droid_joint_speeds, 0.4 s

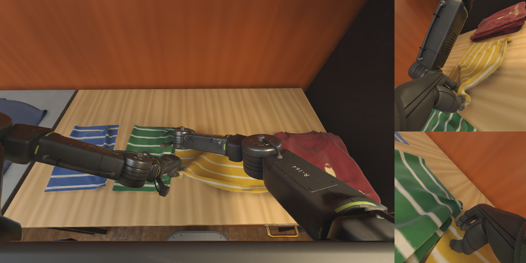R joints 55 -3 -99 52 20 -49 80, 559 85 794, 5 1 -100, 99 15 5, 28, tips 12 19 104, 18 60 105, 4 60 105, -11 61 102, -24 62 92. L joints 80 46 -124 134 18 -50 85, 338 73 918, -11 -9 -99, -82 57 4, 0, tips 15 -44 101, 18 -48 106, 4 -32 102, -11 -39 102, -23 -39 91. Torso joints 819. Base. Head 0 54. Camera 125 1 1479, 58 0 -81, 0 -100 0

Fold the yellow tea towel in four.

[0.00, 0.00, 0.00, 0.00, 0.00, 0.00, 0.00, 1.00, 0.007, 0.065, -0.021, 0.000, -0.034, -0.010, 0.000, -0.017, -0.005, 0.000, -0.018, 0.000, 0.002, -0.014, 0.000, 0.00, 0.00, 0.00, 0.00, 0.00, 0.00, 0.00, 1.00, 0.000, 0.000, 0.000, 0.000, 0.000, 0.000, 0.000, 0.000, 0.000, 0.000, 0.000, 0.000, 0.000, 0.000, 0.000, 0.000, 0.000, 0.000, 0.000, 0.00, 0.00]
